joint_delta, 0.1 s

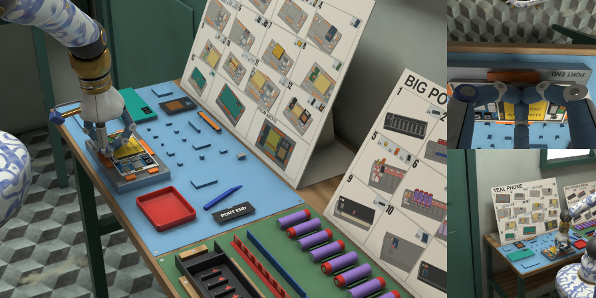R joints -92 -46 -99 140 -69 50 -5, 355 -108 34, 10 -2 -100, 67 74 5, 0, tips 0 -8 131, 7 4 131, -7 4 130. Torso joints 479. Base. Camera -206 -1054 717, 57 62 -53, 73 -68 0

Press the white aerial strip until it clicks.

R487501484504484487529504t500498502i502501502m498501502 B500500500
